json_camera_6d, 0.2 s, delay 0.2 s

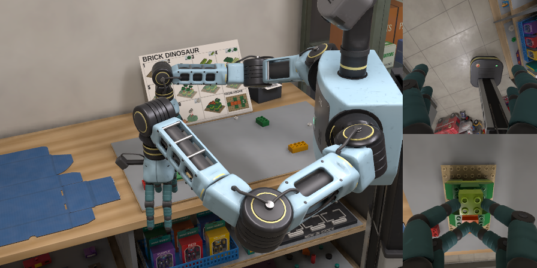R -110 -1 1815, 7 86 50, 95 -21 23, 24, tips 19 -19 129, 19 22 131, -19 5 126, -19 -5 126. L -85 157 1184, 4 87 49, 6 -49 87, 112, tips 19 66 131, 19 -66 131, -19 -66 131, -19 66 131. Base. Camera 1012, -4 -87 -49
{"right": {"position": [-0.110, -0.001, 1.815], "rotation": [-0.302, -0.462, 0.834, 0.951, -0.210, 0.228], "gripper": 0.024, "thumb": [0.019, -0.019, 0.129], "index": [0.019, 0.022, 0.131], "middle": [-0.019, 0.005, 0.126], "ring": [-0.019, -0.005, 0.126]}, "left": {"position": [-0.085, 0.157, 1.184], "rotation": [-0.998, 0.009, 0.070, 0.056, -0.493, 0.868], "gripper": 0.112, "thumb": [0.019, 0.066, 0.131], "index": [0.019, -0.066, 0.131], "middle": [-0.019, -0.066, 0.131], "ring": [-0.019, 0.066, 0.131]}, "base": [0.000, 0.000, 0.000]}

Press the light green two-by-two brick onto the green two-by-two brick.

{"right": {"position": [-0.109, 0.003, 1.819], "rotation": [-0.302, -0.456, 0.838, 0.950, -0.214, 0.226], "gripper": 0.010, "thumb": [0.019, 0.010, 0.114], "index": [0.019, -0.025, 0.099], "middle": [-0.019, -0.026, 0.102], "ring": [-0.019, 0.026, 0.102]}, "left": {"position": [-0.085, 0.157, 1.184], "rotation": [-0.998, 0.009, 0.070, 0.056, -0.493, 0.868], "gripper": 0.112, "thumb": [0.019, 0.066, 0.131], "index": [0.019, -0.066, 0.131], "middle": [-0.019, -0.066, 0.131], "ring": [-0.019, 0.066, 0.131]}, "base": [0.000, 0.000, 0.000]}
